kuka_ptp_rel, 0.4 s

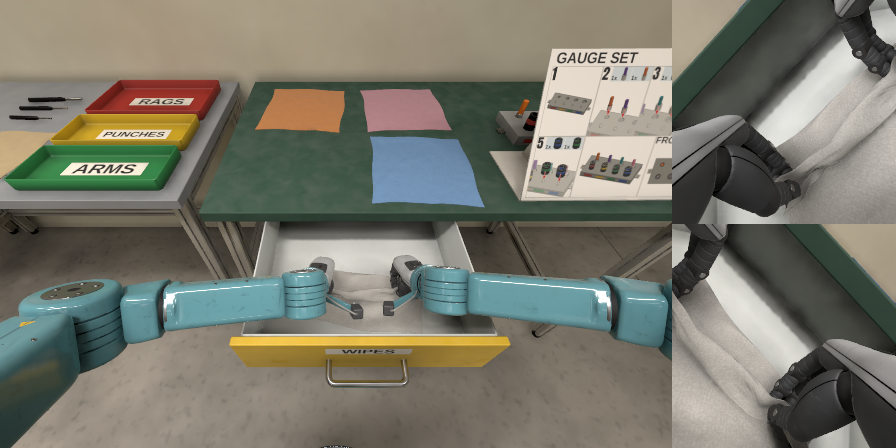R joints 65 40 -95 105 16 -62 83, 488 -145 713, 1 0 -100, 100 9 1, 0, tips 16 42 122, 23 55 125, 4 56 124. L joints 59 19 -90 95 13 -74 83, 484 26 714, 2 0 -100, -100 8 -2, 0, tips 15 -42 123, 18 -56 125, 4 -54 124. Torso joints 258. Base. Head 0 49. Camera 166 0 1310, 66 0 -75, 0 -100 0

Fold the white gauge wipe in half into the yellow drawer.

R: PTP_REL {A1 2.07, A2 0.88, A3 1.17, A4 2.42, A5 2.92, A6 -1.94, A7 -1.65}
R: SET_middle({middle_x -0.4, middle_y -1.1, middle_z -0.3})
L: PTP_REL {A1 2.85, A2 0.38, A3 0.47, A4 1.55, A5 3.06, A6 -1.44, A7 -0.82}
L: GRIP(0.5)
